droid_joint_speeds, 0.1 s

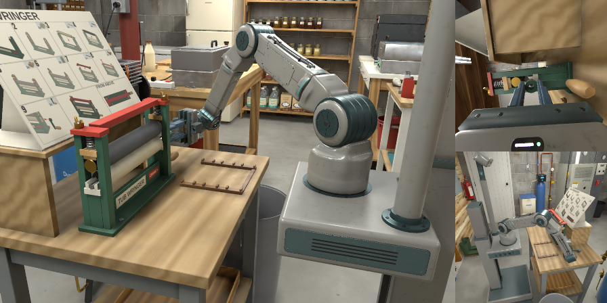R joints 41 60 4 87 67 99 -59, 564 -132 115, 25 97 -1, 0 -1 -100, 25. Torso joints 468. Base. Camera 92 895 461, 25 -91 -34, -96 -27 2

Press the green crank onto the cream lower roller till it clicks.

[-0.02, -0.02, 0.02, 0.06, 0.01, -0.04, -0.02, 1.00, 0.000, 0.000, 0.000, 0.00]
